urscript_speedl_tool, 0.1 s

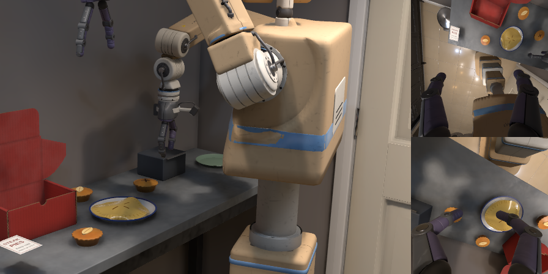R -90 521 1786, 0 100 0, -21 0 -98, 60, tips 0 -39 138, 0 38 139. L -233 188 1449, -1 100 0, 30 0 95, 126, tips 0 75 146, 0 -74 147. Base. Camera 681, 1 26 97, 100 -3 0

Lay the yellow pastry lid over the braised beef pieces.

halt
